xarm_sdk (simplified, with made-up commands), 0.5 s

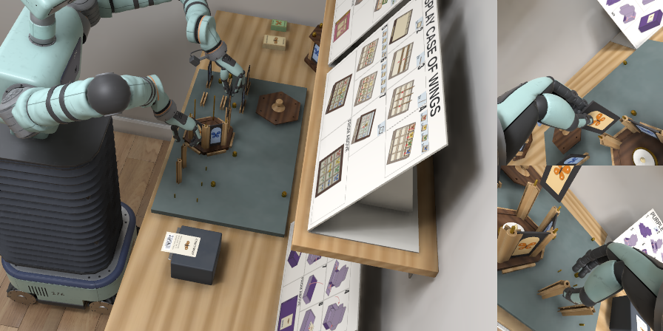R 451 -78 953, -1 0 -100, 100 -7 -1, 28, tips 13 19 104, 20 60 105, 5 59 105. L 560 58 1038, 1 -10 -99, -100 8 -1, 0, tips 13 -32 105, 20 -44 106, 6 -44 106. Base. Camera 636 -1214 2199, 0 65 -76, 99 10 9
right.set_servo_cartesian([451.5, -78.3, 953.2, -179.5, -0.1, 86.2])
right.set_gripper_position(292)
right.move_thumb(12.9, 19.2, 104.3)
right.move_index(20.1, 59.8, 105.5)
right.move_middle(5.3, 59.1, 104.8)
left.set_servo_cartesian([560.3, 57.6, 1038.2, -179.2, -5.8, -94.7])
left.set_gripper_position(0)
left.move_thumb(12.8, -31.9, 105.1)
left.move_index(20.2, -44.3, 105.8)
left.move_middle(6.1, -44.1, 105.7)
base.move(0.0, 0.0, 0.0)

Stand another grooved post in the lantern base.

right.set_servo_cartesian([451.4, -78.5, 953.2, -179.5, -0.2, 86.2])
right.set_gripper_position(293)
right.move_thumb(13.0, 19.0, 104.4)
right.move_index(20.1, 59.2, 105.4)
right.move_middle(5.2, 58.6, 104.8)
left.set_servo_cartesian([560.5, 60.8, 1020.8, -179.2, -6.0, -94.8])
left.move_thumb(13.4, -36.2, 104.0)
left.move_index(20.0, -42.8, 105.5)
left.move_middle(5.7, -41.3, 104.6)
